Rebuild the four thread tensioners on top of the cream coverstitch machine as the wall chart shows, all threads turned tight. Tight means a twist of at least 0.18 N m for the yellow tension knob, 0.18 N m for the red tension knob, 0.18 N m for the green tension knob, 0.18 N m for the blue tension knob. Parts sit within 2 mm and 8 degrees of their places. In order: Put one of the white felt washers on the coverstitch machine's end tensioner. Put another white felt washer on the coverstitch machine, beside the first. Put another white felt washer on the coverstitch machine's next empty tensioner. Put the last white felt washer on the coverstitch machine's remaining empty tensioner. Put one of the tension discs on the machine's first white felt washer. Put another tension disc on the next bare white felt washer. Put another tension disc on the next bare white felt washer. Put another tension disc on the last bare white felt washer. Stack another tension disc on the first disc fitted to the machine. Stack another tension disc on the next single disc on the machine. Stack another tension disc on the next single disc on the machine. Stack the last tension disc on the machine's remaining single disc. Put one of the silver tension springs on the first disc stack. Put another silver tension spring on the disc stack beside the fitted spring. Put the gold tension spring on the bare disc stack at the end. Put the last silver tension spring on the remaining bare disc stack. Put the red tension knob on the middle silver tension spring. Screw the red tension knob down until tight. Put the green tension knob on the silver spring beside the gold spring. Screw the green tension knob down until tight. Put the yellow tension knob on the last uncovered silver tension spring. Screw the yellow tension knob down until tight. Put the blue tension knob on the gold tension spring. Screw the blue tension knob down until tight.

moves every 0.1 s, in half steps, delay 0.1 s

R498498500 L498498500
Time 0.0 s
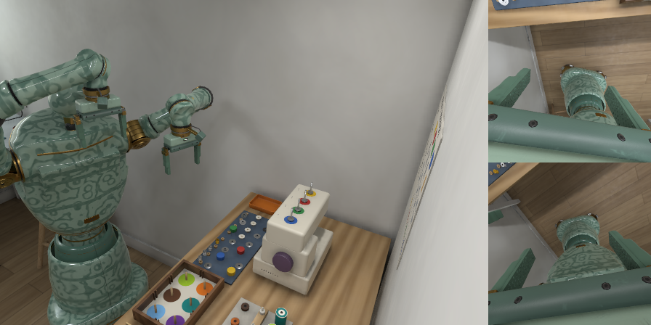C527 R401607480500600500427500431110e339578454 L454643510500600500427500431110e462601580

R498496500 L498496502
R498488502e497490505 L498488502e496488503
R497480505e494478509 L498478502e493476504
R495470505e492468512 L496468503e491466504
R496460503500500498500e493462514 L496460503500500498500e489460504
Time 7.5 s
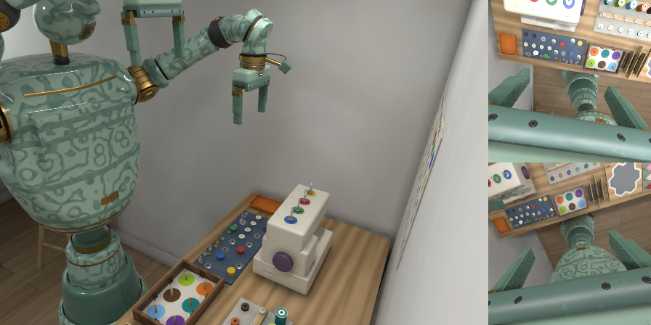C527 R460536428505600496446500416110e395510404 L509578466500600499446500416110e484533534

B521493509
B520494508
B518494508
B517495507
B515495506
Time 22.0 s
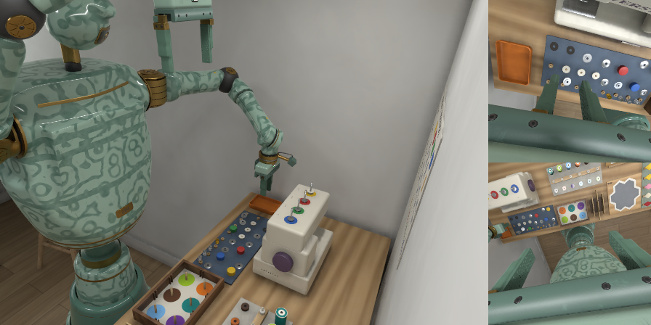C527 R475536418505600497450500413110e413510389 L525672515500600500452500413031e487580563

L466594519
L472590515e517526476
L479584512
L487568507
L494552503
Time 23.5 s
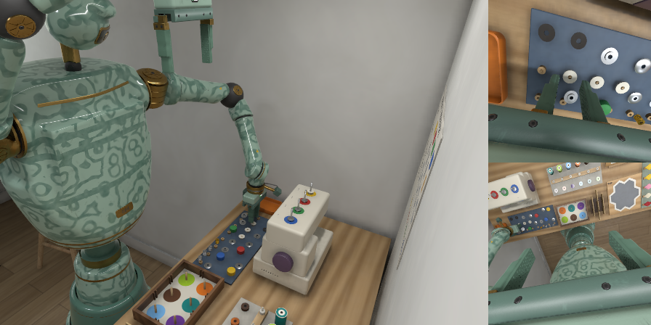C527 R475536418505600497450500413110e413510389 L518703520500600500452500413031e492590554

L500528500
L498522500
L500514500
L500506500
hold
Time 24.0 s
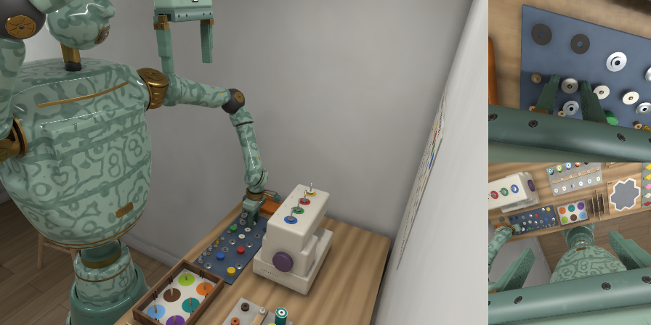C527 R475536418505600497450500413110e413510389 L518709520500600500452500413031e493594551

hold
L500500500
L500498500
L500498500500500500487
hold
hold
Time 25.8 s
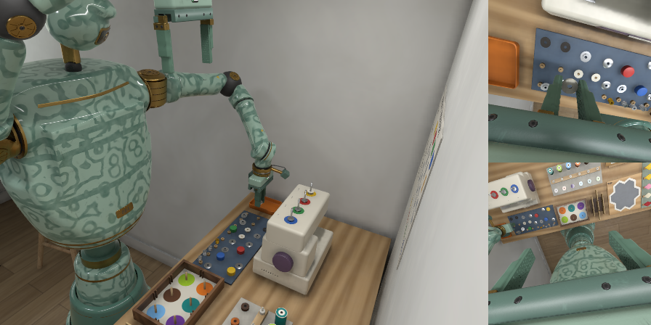C527 R476536418505600497450500413110e413510390 L523677512501600500452500412022e490580560

L524402464
L528404463
L532406459
L537408455
L539414454
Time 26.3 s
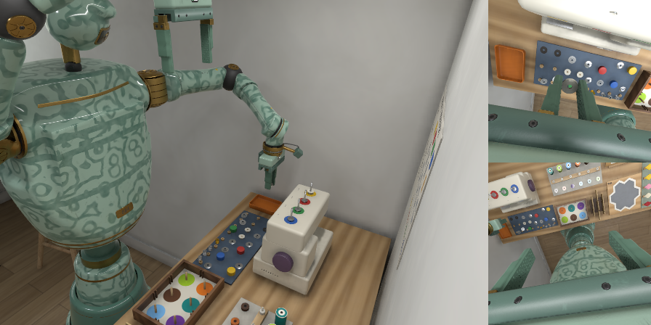C527 R475536418505600497450500413110e413510390 L530652502500600500452500412022e491574559

L547422450e531464453
L558432446
L570452443
L578474444
L571500451
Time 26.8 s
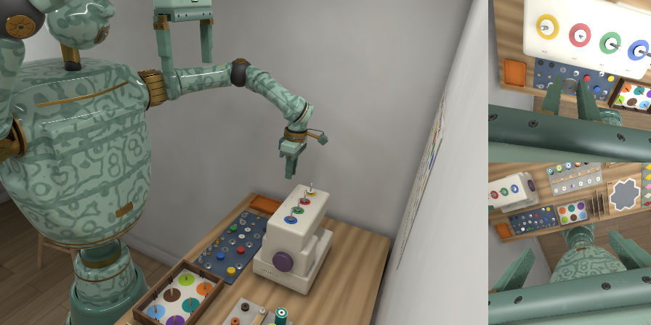C527 R475536418505600497450500413110e413510389 L545635488499600500452499412022e500566544

L554528465
L532542481
L513540493
L504530500
hold
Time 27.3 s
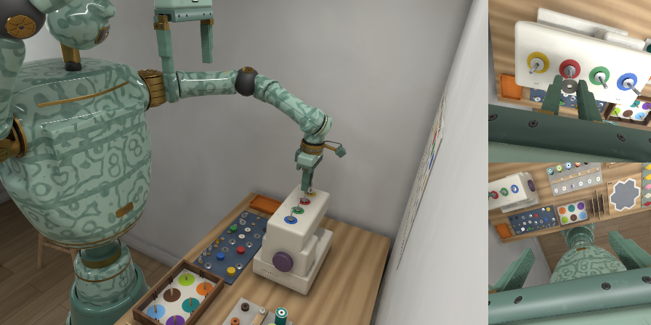C527 R476536418505600497450500413110e413510389 L556642481500600500452500412022e505570530

hold
hold
L498500500
hold
L498500500
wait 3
L500500498
L500502498
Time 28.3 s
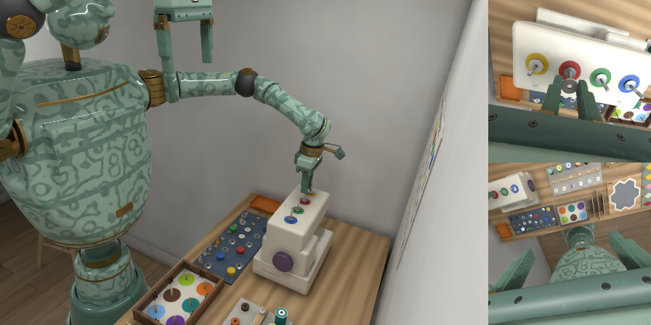C527 R476536418505600497450500413110e413510389 L556643481500600500452500412022e505571530

L498504498
L498506500
L498508500
L500510500
L500510500
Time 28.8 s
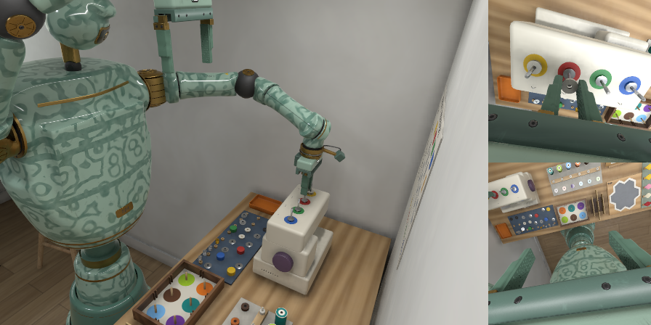C527 R476536418505600497450500413110e413510389 L556645481500600500452500412022e505572529

hold
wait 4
L500498500
hold
hold
L498518500
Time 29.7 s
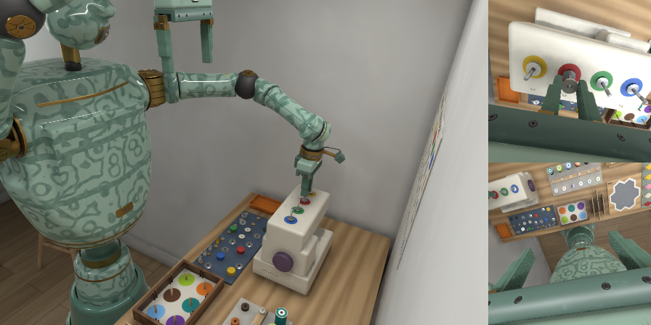C527 R476536418505600497450500413110e413510389 L556646481500600500452500412022e505572529

L498536500
L500536500
L500526500
hold
L498504500500502498510
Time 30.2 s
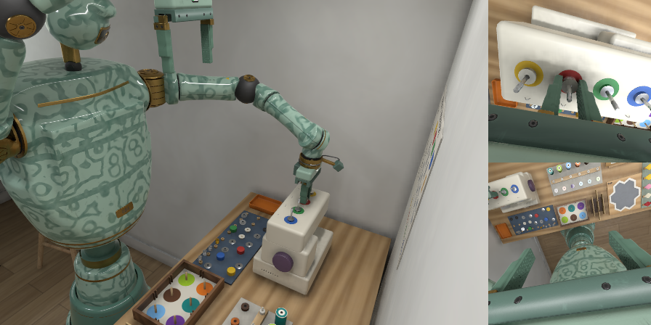C527 R476536418505600497450500413110e413510389 L556653481500600500452500412022e506576528

L500498500500500500509
L500498500500500500500
hold
L498494502
L498466502
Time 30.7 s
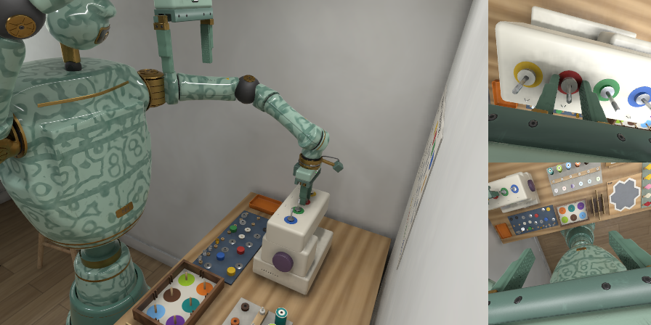C527 R476536418505600497450500413110e413510389 L556653481500600500452500413031e506576528

L498434502e497462512
L489414505
L477412514
L451442531
L425480545
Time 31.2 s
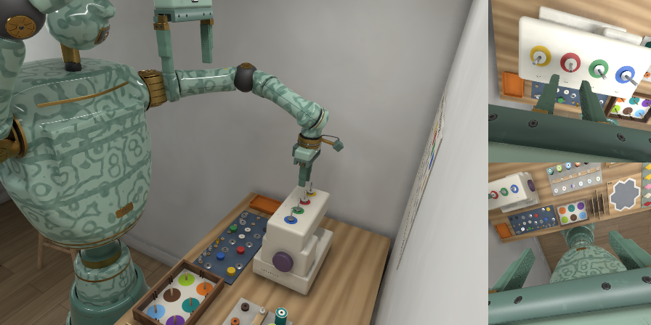C527 R476536417505600497450500413110e413510389 L553635483501600499452500413031e504567533

L417516550
L419538550
L427560545
L438574538
L446584535
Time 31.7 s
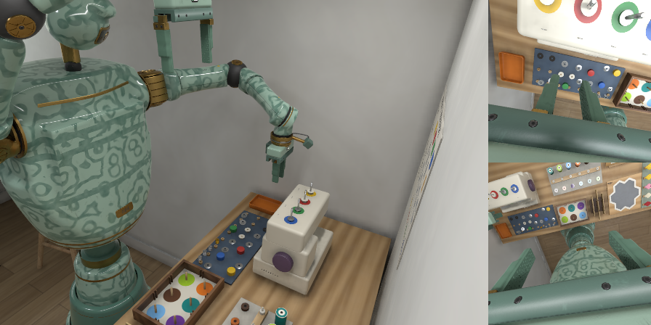C527 R475536418505600497450500413110e413510389 L533643495501600500452500413031e495569552

L453588531
L457590530e488522515
L459590528
L461592526
L465592525
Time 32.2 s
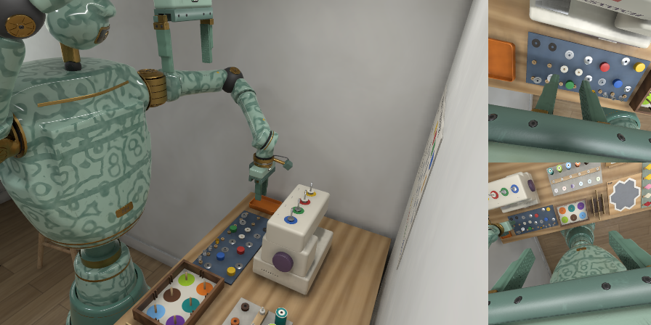C527 R475536418505600497450500413110e413510389 L521667503500600500451500413031e491576558

L468592523
L470592521
L474592517
L480584514498498500500e513532475
L489568509
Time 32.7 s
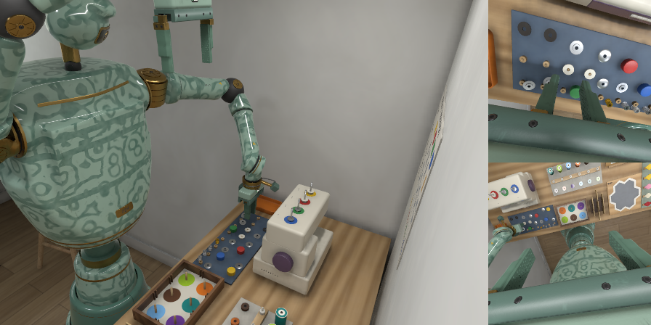C527 R475536418505600497450500413110e413510389 L513692509500600500451500413031e492585556

L496552504500500500500
L498528500
L498508500
hold
hold
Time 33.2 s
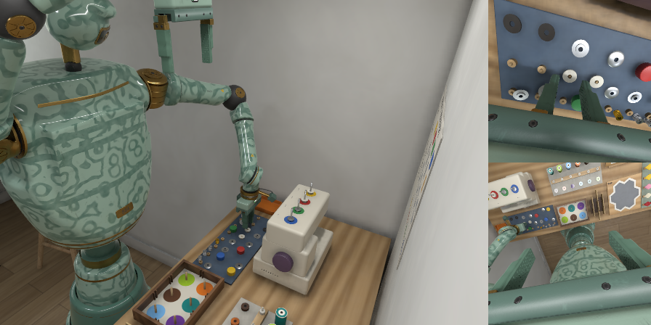C527 R476536418505600497450500413110e413510389 L512701509500600500452500412031e494590551

L500512500
L500526498
L500532498
L500528498
L500522500
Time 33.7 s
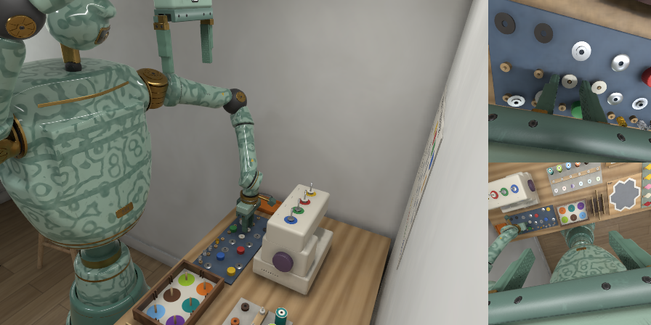C527 R476536418505600497450500413110e413510389 L512707509500600500452500412031e495593549

L500514500
L500506500
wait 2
L500500500
L500498500498500500487
hold
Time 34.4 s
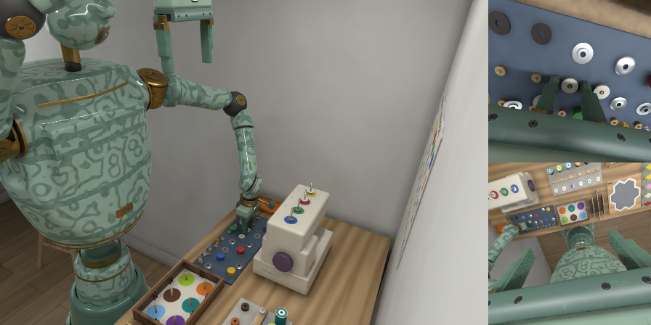C527 R475536418505600497450500413110e413510389 L512709509500600500452500412031e495595547

L500498500500500500500
hold
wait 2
L500494498
L500468496
L503436494
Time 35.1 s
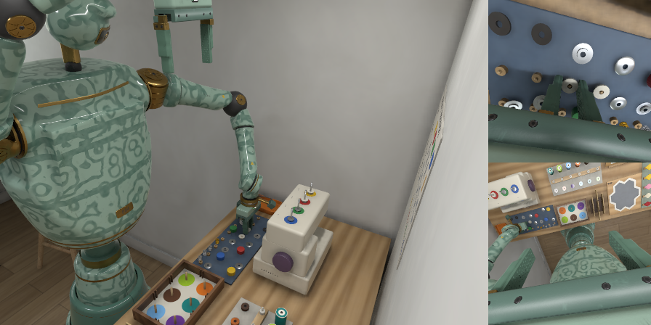C527 R476536418505600497450500413110e413510389 L512709509500600500452500413022e495595547

L507414487
L511402475
L513400469
L516400465e501458508
L516402465e504458502
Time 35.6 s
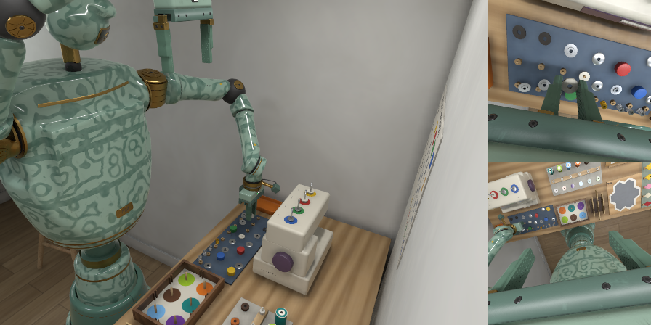C527 R475536418505600497450500413110e413510389 L515687504501600500452500412022e493585554

L518400464
L520402462
L524402460
L526406458502500500500
L531408455
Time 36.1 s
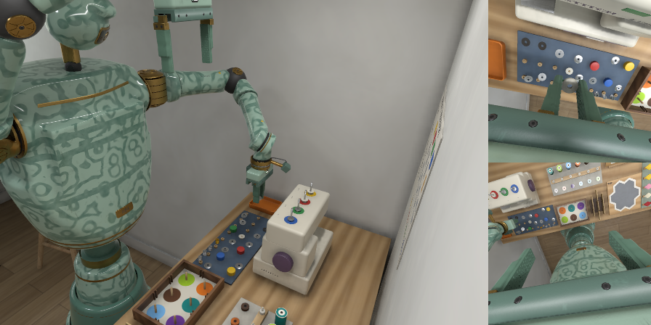C527 R475536418505600497450500413110e413510389 L521659493500600499452500412022e495573553

L535412451
L539416450
L550426447
L562440442
L574462439
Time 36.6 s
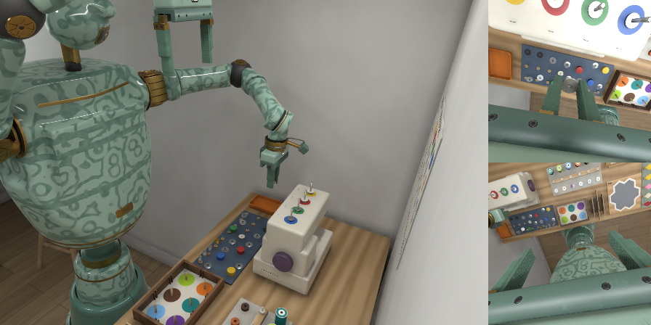C527 R475536418505600497450500413110e413510389 L531639482500600500452500412022e500567544

L578484442e526490418
L563514456
L543536472
L521544488
L508536499
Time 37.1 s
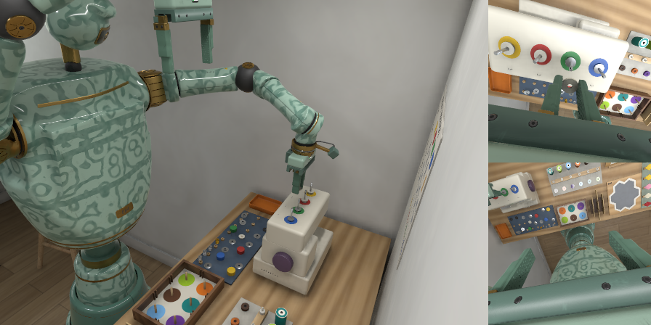C527 R476536417505600497450500413110e413510389 L548637469499600500452500412022e506566525

L500522502
hold
hold
hold
L500502500
L502506498
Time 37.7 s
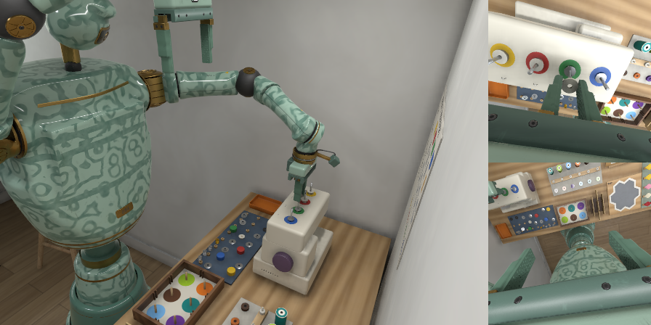C527 R475536418505600497450500413110e413510389 L549642468500600500452500412022e506569524

L502506498
L500506500
L498506500
L498508502
L498510500
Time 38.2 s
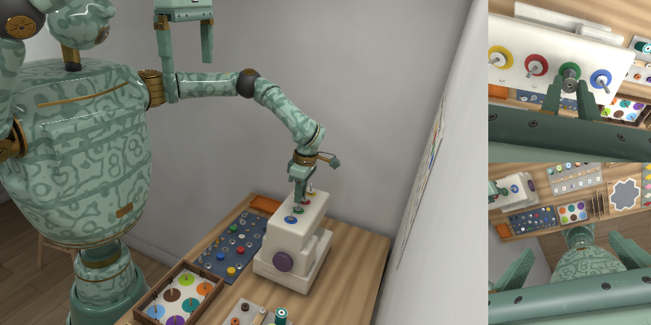C527 R476536418505600497450500413110e413510389 L549644468500600500452500412022e507570523

L500510500
hold
hold
hold
L498518500
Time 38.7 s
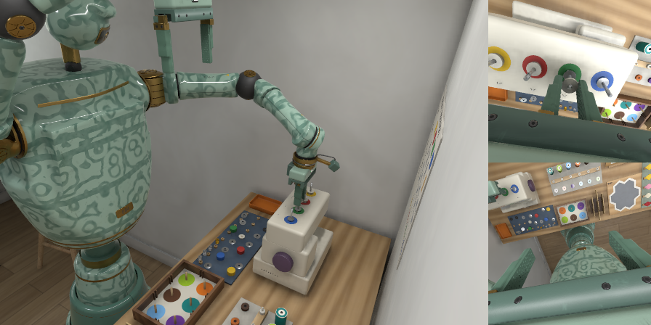C527 R476536418505600497450500413110e413510389 L549646468500600500452500412022e507571523

L498536500
L500538500
L500526500
hold
L498502500500500500510
